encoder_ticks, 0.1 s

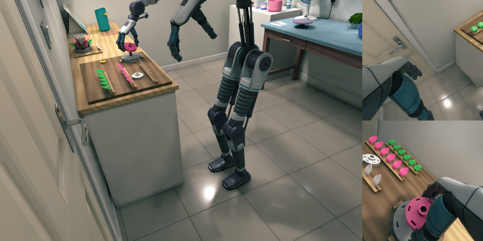R joints 83 99 -106 110 86 -21 -9, 452 -578 911, 2 -1 -100, 95 31 1, 86, tips 22 5 153, 33 112 154, 9 111 154. L joints 92 89 -78 139 78 -80 51, 418 351 1148, -29 0 -96, -96 0 29, 119, tips 22 14 152, 30 -130 154, 6 -130 154. Torso joints 554. Base. Camera 780 1089 1398, -30 -77 -56, -91 41 -7
2997,3172,838,3303,3027,1812,1940,86,22,5,153,33,112,154,9,111,154,3098,3055,1165,3627,2936,1134,2630,119,22,14,152,30,-130,154,6,-130,154,554,0,0,2048

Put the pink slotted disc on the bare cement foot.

2985,3157,828,3291,3019,1834,1946,73,21,13,154,33,108,154,9,106,154,3099,3055,1165,3627,2936,1134,2630,119,22,14,152,30,-130,154,6,-130,154,554,0,0,2048
